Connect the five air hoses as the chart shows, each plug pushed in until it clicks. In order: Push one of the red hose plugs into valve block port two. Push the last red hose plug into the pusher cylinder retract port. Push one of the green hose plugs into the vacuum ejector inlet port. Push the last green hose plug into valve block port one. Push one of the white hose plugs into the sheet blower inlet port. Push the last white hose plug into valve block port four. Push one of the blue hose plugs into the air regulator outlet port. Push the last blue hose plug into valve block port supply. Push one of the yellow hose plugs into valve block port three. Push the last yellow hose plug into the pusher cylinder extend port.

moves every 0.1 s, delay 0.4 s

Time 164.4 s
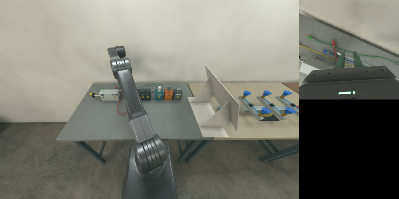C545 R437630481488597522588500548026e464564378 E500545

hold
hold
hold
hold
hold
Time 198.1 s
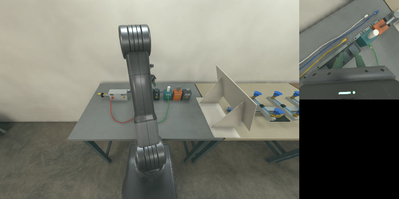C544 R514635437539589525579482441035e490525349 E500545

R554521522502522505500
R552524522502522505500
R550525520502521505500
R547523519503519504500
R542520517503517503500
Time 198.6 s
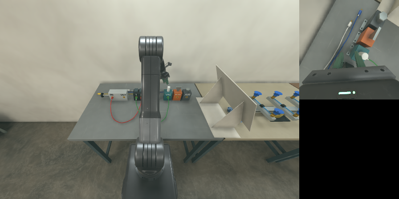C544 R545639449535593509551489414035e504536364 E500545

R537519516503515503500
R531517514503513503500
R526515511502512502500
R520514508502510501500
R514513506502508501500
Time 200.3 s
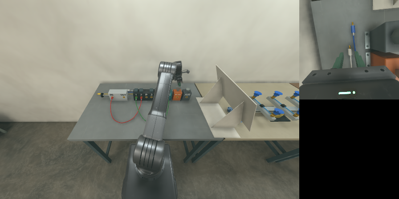C545 R581660465526597500499500400035e528573386 E500545

R499511498500500500487
R499523497
R499530498
R499526499
R499522498
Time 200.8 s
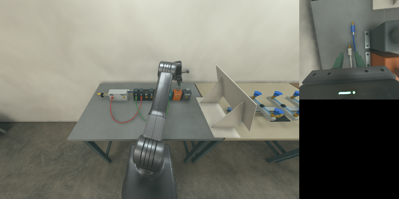C545 R581660465526597500499500400035e528572386 E500545

R499515498
R499508499
R499503499
R499503501501500500478
hold
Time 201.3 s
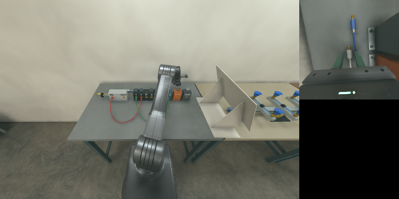C545 R581673464526597500499500400035e528579388 E500545

hold
hold
hold
hold
R497484498501497500500
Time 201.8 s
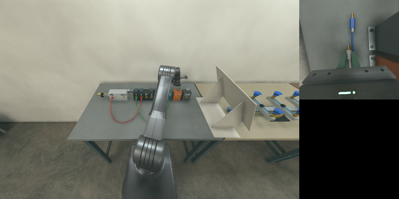C544 R581675464526597499499499400016e529580389 E500545

R495465493501494500500
R492449484501489500500
R489446477500484500500
R487446473500482500500
R485449471500482500500
R485452468499482500500
R484455464499482500500
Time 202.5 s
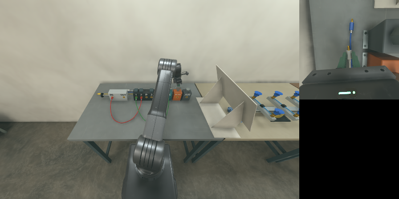C545 R578660459526597503511500401016e527567384 E500545

R484463457499482500500
R484472450500482500500
R484485446500482500500
R485494443499482501500
R486502442499481501500
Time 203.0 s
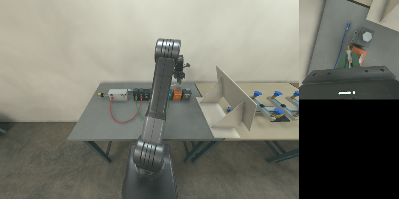C544 R571635443524596512544500410016e521539364 E500545

R486506442499481500500
R486508442499482500500
R487510443499482500500
R490516445500482500500
R494523453500482500500
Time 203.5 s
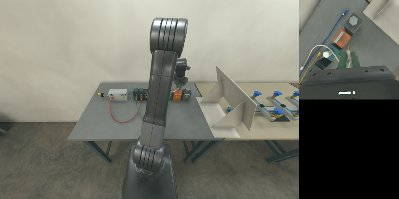C544 R563631414518596519571501430016e516520340 E500545

R504533482499482500500
R514541512499482500500
R519542534499482500500
R519536541500482500500
R516531544500482500500
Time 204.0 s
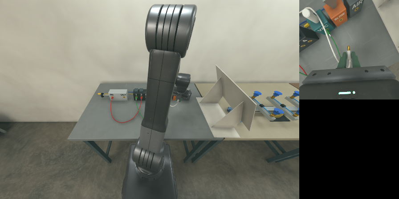C544 R558639388511596524591500457016e515513324 E500545

R512527543501483500500
R507519537501487499500
R502511528501492499500
R499504516
R499500505500499500500
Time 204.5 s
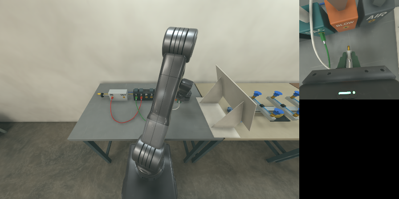C544 R567660407502597525599500489016e528527347 E500545

hold
hold
hold
R499499504
R499499509
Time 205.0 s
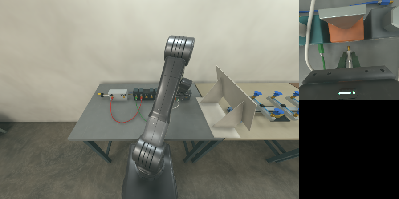C544 R569664417500597526600500500016e531535356 E500545

R499499510
R499499509
R500499510
R499499512
R499500512
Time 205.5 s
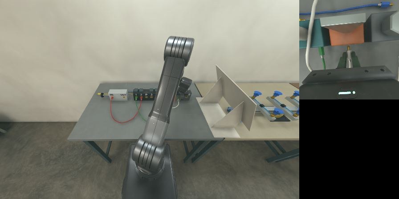C544 R569664419500597526600500500016e531536357 E500545

R499499512
R500499509
R500499507
R500499502
R499499497
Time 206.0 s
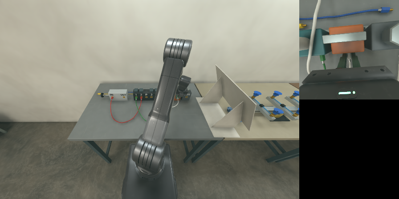C544 R569664424500597525600500500016e531538361 E500545

R499499497
R499499497
hold
hold
R499499497500500500515
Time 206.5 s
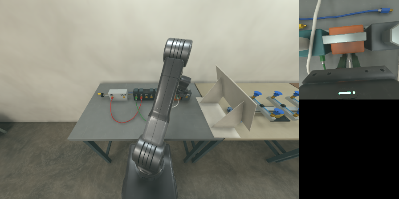C544 R569664423500597526600500500016e531538360 E500545

R499499497500500500510
hold
hold
hold
hold
hold
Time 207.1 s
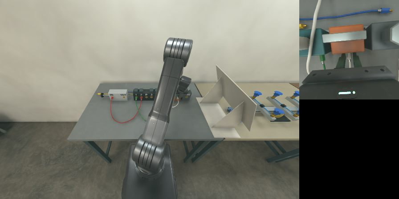C544 R569664423500597526600500500029e531537359 E500545

hold
R498482495
R496464492500498500500
R492451496500491500500
R487449504499484500500
R481450515499480500500
R476454522499480500500
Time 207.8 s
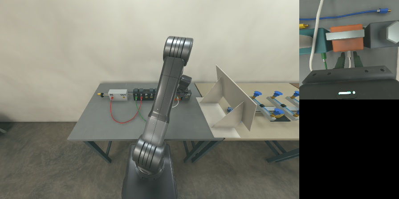C545 R568660422500597526600500500026e530536357 E500545

R470465529499480500500
R465476534499480499500
R462489538499479499500
R461497539499480500500
R464504537499481500500
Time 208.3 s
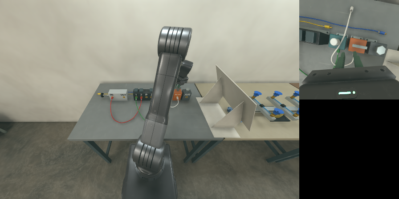C544 R560634429493597524595500530026e524527348 E500545

R467506534500483500500
R473507527500486500500
R480506519500490500500
R490503509500495500500
R496500502501498500500
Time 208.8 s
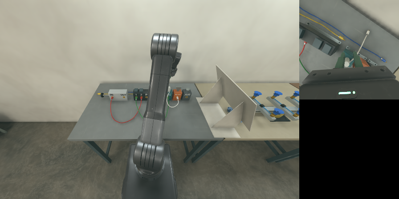C544 R541632449486598517578500562026e517533359 E500545

R500499499
hold
hold
hold
hold
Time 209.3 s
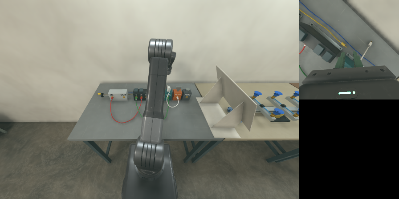C544 R534634456484598516570500572026e514539366 E500545

R500499499
hold
R500500499
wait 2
R508507509498509499500
R517516519497518498500
R521523526496522497500
R522523526496524497500
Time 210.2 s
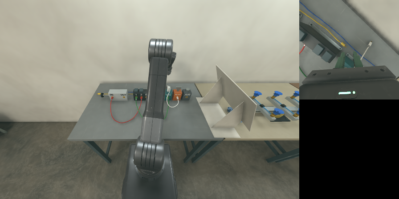C544 R534634456484598516570500571026e514539366 E500545

R522523526496525497500
R522523526496525498500
R521524526496524498500
R520523524496522499500
R515521517497519499500
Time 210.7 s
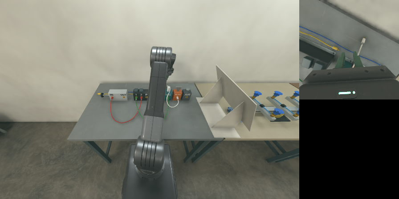C545 R542643466492599513588501548026e517551376 E500545

R510517510498515499500
R504509504499508499500
hold
hold
R499499499
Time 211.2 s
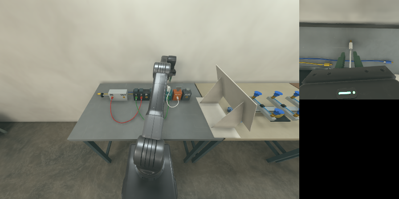C545 R553656479500600506600500505026e521580390 E500545

hold
R499506500501500500500
R499518501504500500500
R499527501506500500500
R499528500506500500500
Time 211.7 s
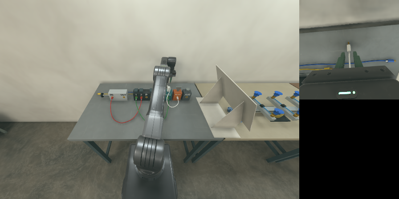C545 R554658480500600506600500500026e521582391 E500545

R499525500504500500500
R500520500
R500513499
hold
hold
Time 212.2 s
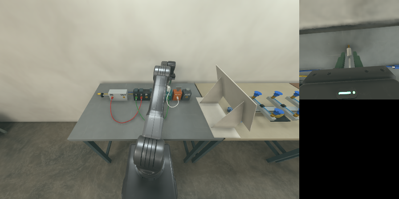C545 R554669481500599513600500500026e521582391 E500545

R499498499
R499499499500500500474
hold
hold
hold
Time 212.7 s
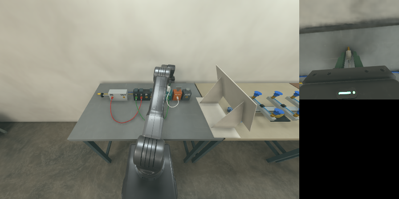C545 R554674481500599514600500500026e522583392 E500545

hold
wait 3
R499480493502501501500
R499460485503501501500
R499448473505501502500
R498452463505500503500
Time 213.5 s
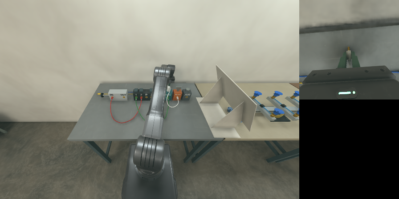C545 R554674481500599514600500500015e522583392 E500545

R498453457506500503500
R498455455506501503500
R497456453506501504500
R497458452506501504500
R496463449506501503500
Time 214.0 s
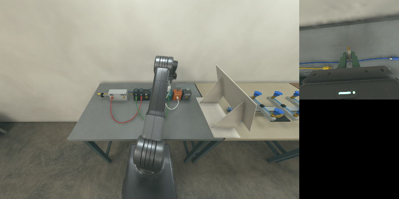C545 R554656471497598520600503499015e522560381 E500545

R494470445506501503500
R492481441506501503500
R491491439506501503500
R489501439506500503500
R488508440506500503500
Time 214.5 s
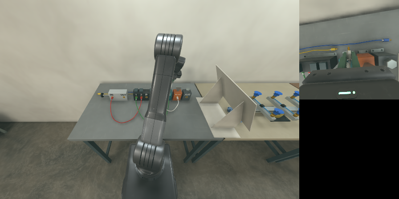C544 R552634446492594532600509498015e520531355 E500545

R488512440506501503500
R487513440506501504500
R484517442506501504500
R480522448506501503500
R472531468506501503500
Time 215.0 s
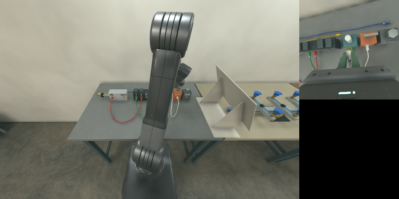C544 R547631415488589544599514498015e517516330 E500545

R466539490506500503500
R464542515506500503500
R466539531506500504500
R470535541506500504500
R474531543507500503500
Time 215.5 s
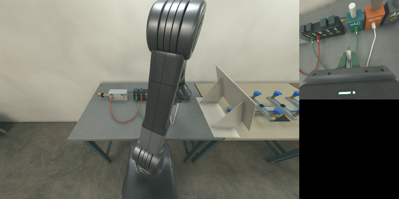C544 R535644389484581556598521498015e518514323 E500545

R483522540506500502500
R492513533504500502500
R497505519
R498501507
R499499501501500500500
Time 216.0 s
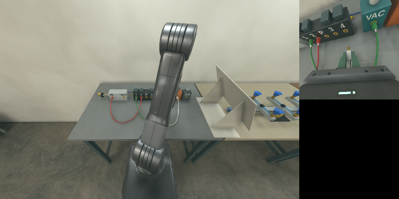C544 R520663405481574564597526499015e526528349 E500545

hold
hold
R500499507
R500499514
R499499517
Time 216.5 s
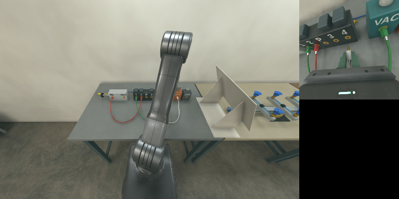C544 R519665412480572566596527500015e527531353 E500545

R499499516
R499499511
R500499506
R500499505
R499499507
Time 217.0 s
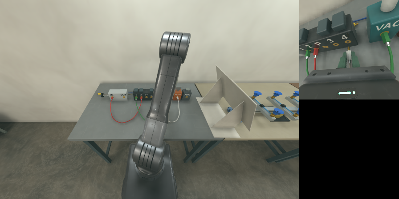C544 R519665417479572566596528500015e525531354 E500545

R499500510
R500499512
R500499512
R500499513
hold
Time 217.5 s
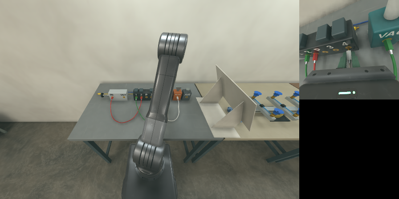C544 R519665422479572566596528500015e524532356 E500545

R500499508
R500499503
R500499499
R500499498
R500499498
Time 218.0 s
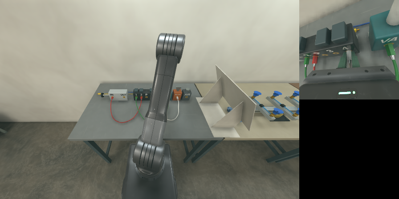C544 R519665426479573565596527500014e522533358 E500545

hold
hold
hold
R500499498501500500514
R500499498501500500512
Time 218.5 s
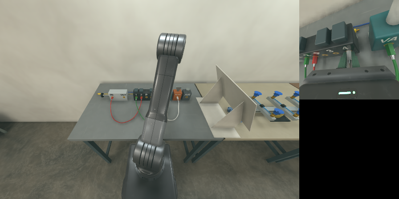C544 R519665425479572566596527500014e523533357 E500545

hold
hold
hold
hold
hold
hold
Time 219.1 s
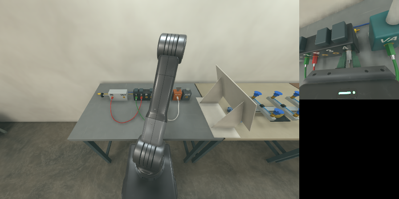C544 R519665424479572566596528500027e524533357 E500545

R502488492
R504476486
R505464487
R507458494
R515456509
R525456523
R532459532
